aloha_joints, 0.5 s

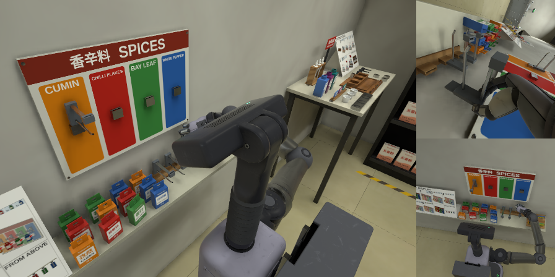R joints 96 89 106 111 -60 -47 -94, 509 -263 971, 87 0 -50, 0 100 0, 23, tips 13 20 104, 20 55 106, 6 55 105, -9 35 49. Torso joints 584. Base. Camera -95 290 1522, 53 -61 -58, -73 -68 4
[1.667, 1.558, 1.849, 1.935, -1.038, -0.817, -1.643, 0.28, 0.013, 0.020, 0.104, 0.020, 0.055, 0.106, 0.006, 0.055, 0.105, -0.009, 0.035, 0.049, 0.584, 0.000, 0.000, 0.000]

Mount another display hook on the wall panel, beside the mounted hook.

[1.847, 1.336, 2.126, 1.860, -1.173, -1.171, -1.248, 0.10, 0.015, 0.041, 0.098, 0.018, 0.044, 0.102, 0.005, 0.045, 0.101, -0.009, 0.036, 0.047, 0.583, 0.000, 0.000, 0.000]
